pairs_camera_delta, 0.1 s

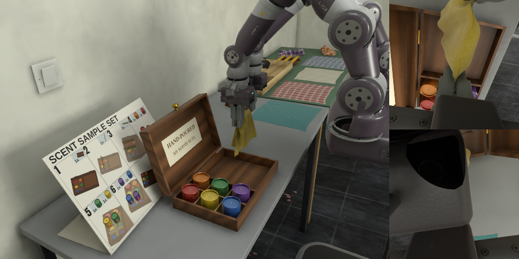R 196 -79 1118, 6 89 45, -86 -19 48, 3. L 140 -23 1041, 6 88 46, 85 19 -49, 7. Base. Camera 650, -6 -89 -45

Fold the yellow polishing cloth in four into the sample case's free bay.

R: position x=+1 y=+0 z=+1 rotation rx=+0.1 ry=+0.0 rz=+0.0 grip=+3 | L: position x=+0 y=+0 z=+0 rotation rx=-0.1 ry=+0.0 rz=+0.0 grip=+1 | base forward=-1 left=+48 turn_left=-0.1
